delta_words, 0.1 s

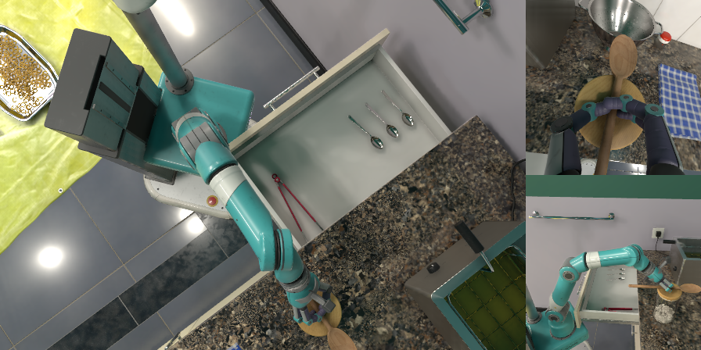R 114 970 -187, 43 65 -62, -65 -25 -72, 0, tips 0 -10 110, 10 -4 105, -10 9 111. Camera 1302, -1 99 11, 100 1 0

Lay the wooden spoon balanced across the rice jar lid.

R right 0 open 3t500496500i500504500m500503500
